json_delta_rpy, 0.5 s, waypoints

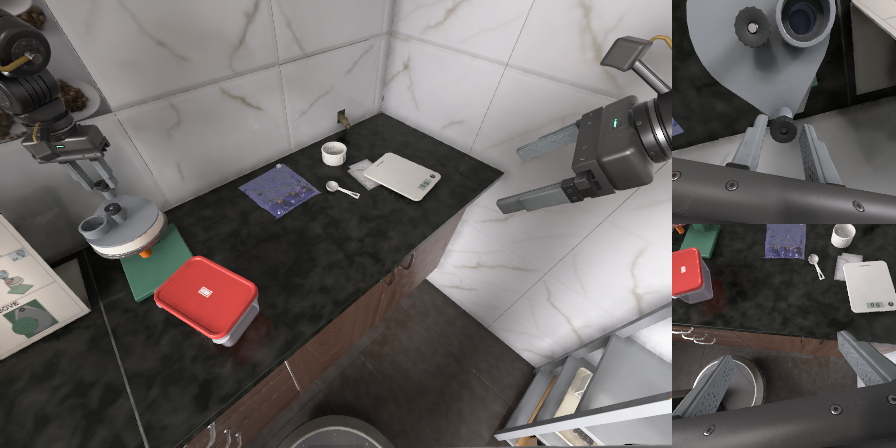R 428 -260 368, 41 49 -77, 83 -55 9, 110. L 602 506 220, 1 1 -100, -19 98 1, 36. Base. Camera 128 -1 612, 66 -1 -75, -1 -100 0

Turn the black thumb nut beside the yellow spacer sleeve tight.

{"right": {"position": {"x": 0.2, "y": -0.3, "z": 0.0}}, "left": {"position": {"x": -0.6, "y": -0.2, "z": -0.3}, "rotation": {"roll": 0.0, "pitch": 0.0, "yaw": 48.2}, "grip": 0.13}}
